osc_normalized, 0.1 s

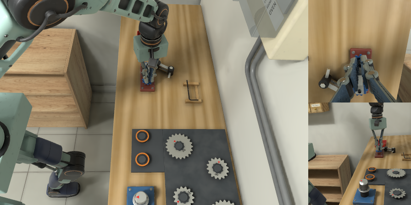R 472 302 68, 1 1 -100, -95 -31 -1, 7. Base. Camera 440 -264 769, 6 55 -84, 100 -2 6

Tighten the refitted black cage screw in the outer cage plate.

[-0.012, 0.001, 0.000, -0.001, -0.001, -0.344, 1.00, 0.000, 0.000, 0.000]
